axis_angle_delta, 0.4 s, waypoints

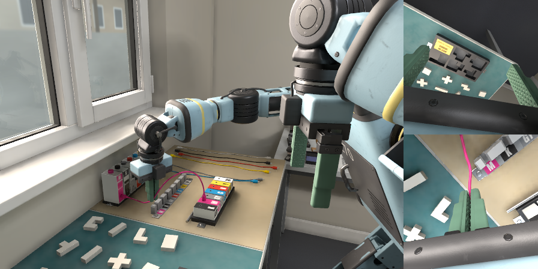R 652 -17 82, 4 -6 -100, -67 -74 2, 3. L 331 349 340, 1 0 -100, 0 100 0, 110. Base. Camera 453 742 526, 7 -95 -31, -100 -8 1

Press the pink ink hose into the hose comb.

right position: -0.7 -1.5 -0.6; rotation: 0.01 0.03 1.00 7.4; gripper: 0.0
left position: 0.0 0.0 0.0
base: 0.0 0.0 0.0
